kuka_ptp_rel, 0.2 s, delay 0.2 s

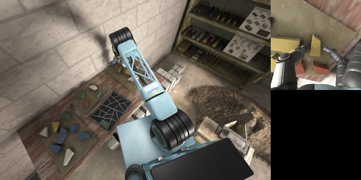R joints -10 72 -10 66 17 42 -56, 893 75 59, 2 3 -100, 63 78 3, 50, tips 0 -38 175, 30 125 157, 0 36 178, -30 125 157. Torso joints 747. Base. Camera 5 181 1023, 49 -16 -85, -32 -95 0

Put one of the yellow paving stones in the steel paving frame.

PTP_REL {A1 0.00, A2 0.04, A3 0.00, A4 -0.06, A5 -0.01, A6 0.03, A7 0.02}
GRIP(37.7)
SET_thumb({thumb_x 0.0, thumb_y 2.3, thumb_z 0.0})
SET_middle({middle_x 0.0, middle_y -2.5, middle_z 0.0})
